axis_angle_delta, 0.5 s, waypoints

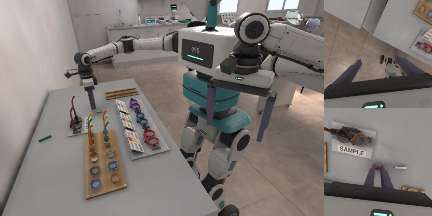R 553 -353 42, 1 0 -100, -15 -99 0, 19. L 320 370 219, 0 0 -100, 38 -93 0, 128. Base. Camera 719 649 534, -45 -75 -48, -85 53 -3

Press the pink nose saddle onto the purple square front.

right position: -8.5 3.1 2.9; rotation: 0.00 0.01 1.00 36.2; gripper: 0.0
left position: 0.0 0.0 0.0
base: 0.0 0.0 0.0
